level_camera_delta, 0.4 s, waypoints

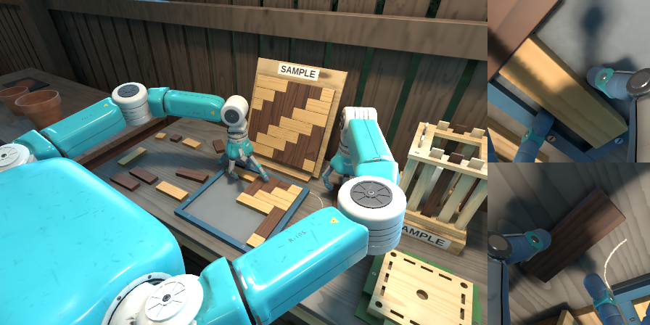R 256 541 579, 0 100 1, -96 0 27, 42, tips 0 -28 124, 96 0 108, 0 28 123, -94 0 111. L -27 563 690, 5 100 -4, -57 0 -82, 43, tips 0 28 123, 91 0 113, 0 -28 123, -90 0 114. Base. Camera 588, -2 60 80, 100 4 0

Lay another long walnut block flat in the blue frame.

R500500500500500500499t500500500i499500500m500500500r497500497 L500498500503500497501t500500500i504500496m500499500r494500495 B501500500
